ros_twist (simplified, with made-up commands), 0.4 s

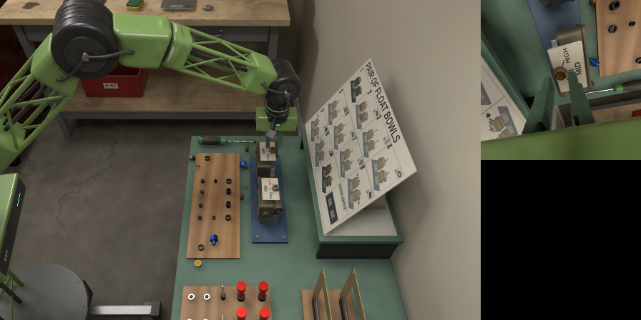R 1000 44 1030, -1 1 -100, -98 19 1, 22. Base. Camera 740 -722 1866, 14 65 -75, 98 -20 1

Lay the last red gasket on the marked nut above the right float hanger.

twist: {linear: {x: 0.000, y: 0.000, z: 0.018}, angular: {x: 0.00, y: 0.00, z: 0.00}}
gripper: {position: 0.022}
cmd_vel: {linear: {x: 0.000, y: 0.000}, angular: {z: 0.000}}
